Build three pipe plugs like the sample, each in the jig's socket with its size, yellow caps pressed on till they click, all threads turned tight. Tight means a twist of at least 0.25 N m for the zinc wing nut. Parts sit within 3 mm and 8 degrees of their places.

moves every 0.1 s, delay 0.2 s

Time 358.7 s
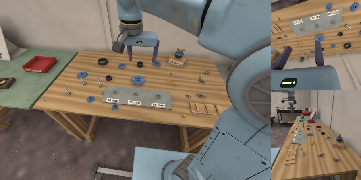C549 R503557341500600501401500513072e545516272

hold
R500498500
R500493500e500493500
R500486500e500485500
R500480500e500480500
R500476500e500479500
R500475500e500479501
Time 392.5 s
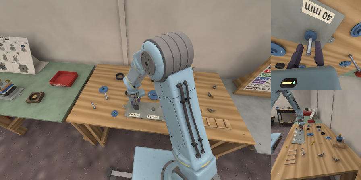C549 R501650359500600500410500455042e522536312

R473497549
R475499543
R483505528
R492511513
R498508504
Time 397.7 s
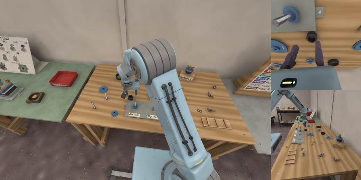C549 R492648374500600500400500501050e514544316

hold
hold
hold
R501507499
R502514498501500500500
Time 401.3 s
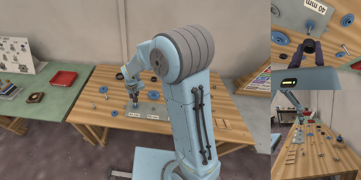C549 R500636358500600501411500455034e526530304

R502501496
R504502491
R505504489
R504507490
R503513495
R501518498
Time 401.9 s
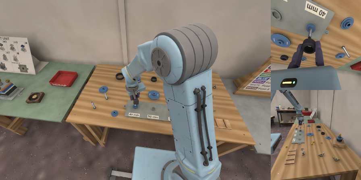C549 R501637355500600500410500455034e527529303

R500521500
R500521500
R500521500
R500520500500500500497
R500517500500500500505
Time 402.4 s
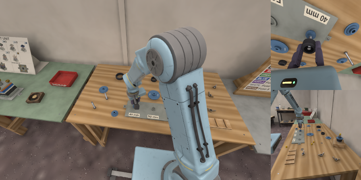C549 R502647354500600500411500455035e524533308

R500513500
R500509499
R500505500
hold
hold
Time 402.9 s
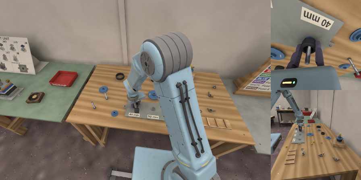C549 R502655354500600500411500455037e522536312

R500500500
hold
R500500500500500500512
hold
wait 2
R500499500
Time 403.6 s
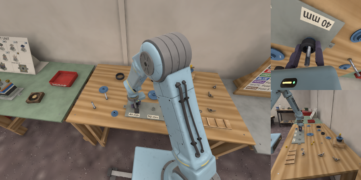C549 R502655354500600500411500455049e522537312

R499494499
R498487501500500500487
R499481514500502500500
R502479531500503500500
R504487549500504500500
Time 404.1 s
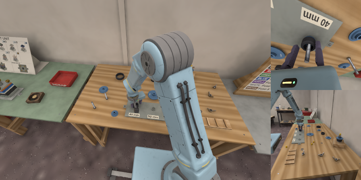C549 R501652354500600500411500455046e523535311

R504497560500505500500
R505502565500506500500e496529534
R506501567500506500500
R505501565500505500500
R506501563500505500500
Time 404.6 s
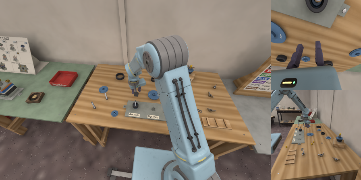C549 R503647380500600500407500463036e524543321

R505501558500505501500
R504502551500505501500
R503505540501504500500
R502511527
R501512513501501500500
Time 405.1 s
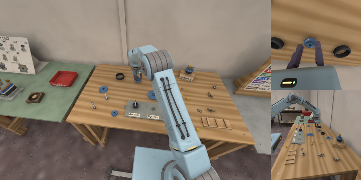C549 R506647415500600499404500473036e524568342

R500506504
hold
hold
hold
R500507499
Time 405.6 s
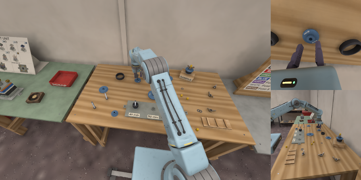C549 R507651420500600500403500474036e525572345

R500514499
R500515499
R500512499
R500508500
R501506500
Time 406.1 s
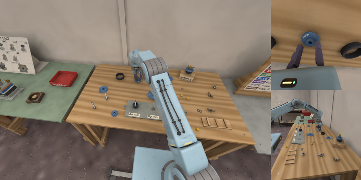C549 R507656420500600500403500474036e524574346

R502503501
R503501501
hold
hold
R500499500500500500464
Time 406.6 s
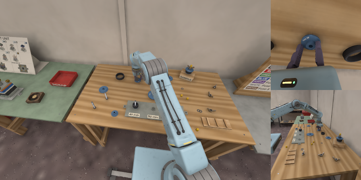C549 R508658420500600500403500474036e525575346

hold
hold
hold
hold
hold
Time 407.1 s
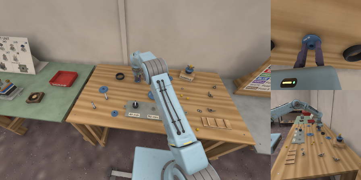C549 R508658420500600500403500474023e525575346

hold
hold
R500491498
R499483494
R498480478500498500500
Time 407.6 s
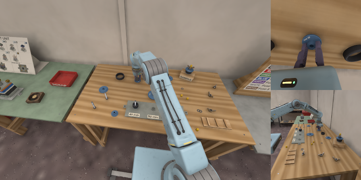C549 R508657420500600500403500474022e525574346

R497481462499496500500
R496479449500495500500
R497479442500494500500
R497479437499493500500
R496478436499493499500
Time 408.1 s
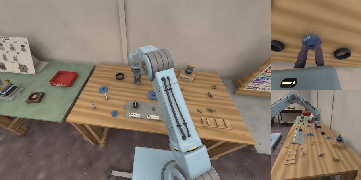C549 R507647402500600501405500469022e525552331

R496479438500494499500
R496480440500494499500
R498483451499495500500
R498488467499496500500
R499494483
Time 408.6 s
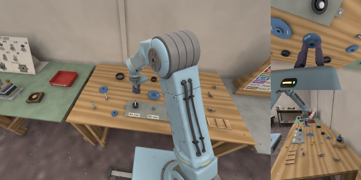C549 R504636369500600501409500458022e528532308

hold
hold
hold
hold
R499500493
